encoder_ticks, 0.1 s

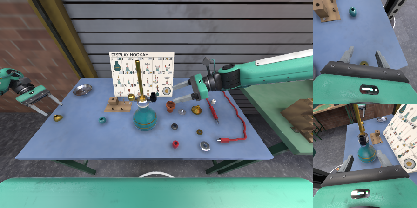R joints 137 47 -147 125 -160 -26 73, 476 -86 227, 4 89 -45, 100 -5 -1, 75. L joints 108 75 -123 71 -45 99 -122, 491 562 102, -28 -61 -74, -91 42 0, 70. Torso joints 473. Base. Head 0 48. Camera 133 1 543, 67 0 -75, 0 -100 0
3602,2578,381,3466,225,1751,2880,75,3280,2896,644,2858,1541,3176,660,70,473,0,0,2048,2048,2594

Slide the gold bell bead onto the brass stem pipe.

3603,2578,380,3465,225,1750,2881,75,3223,2887,622,2772,1604,3149,622,70,473,0,0,2048,2048,2594
